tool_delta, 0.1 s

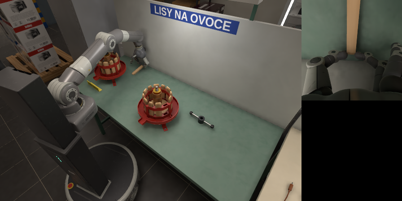R -144 897 1366, 4 100 5, -73 0 68, 18, tips 0 -24 158, 30 115 165, 0 18 160, -30 115 165. Base. Camera 926, -5 70 71, 100 7 0

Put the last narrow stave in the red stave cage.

R496500467500500500485t500502499i500496503m500497498r500496503 B500500500
